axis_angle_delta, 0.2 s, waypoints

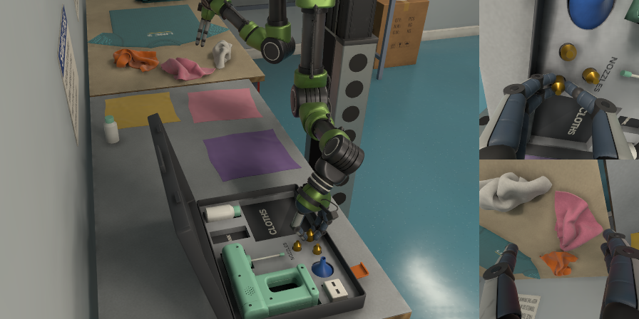R 277 -548 185, 18 -29 -94, 36 91 -21, 126, tips 0 -75 146, 12 74 147, -12 74 147. L 190 598 40, 0 0 -100, 98 21 0, 10, tips 0 15 145, 12 -13 147, -12 -11 147. Base. Camera 564 1454 884, -18 -81 -56, -98 22 0

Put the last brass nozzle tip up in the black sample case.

right position: 0.0 0.0 0.0
left position: 0.0 0.0 -0.1; gripper: 1.1; thumb: 0.0 0.1 0.0; index: 0.0 -0.2 0.0; middle: 0.0 -0.2 0.0
base: 0.0 0.0 0.0
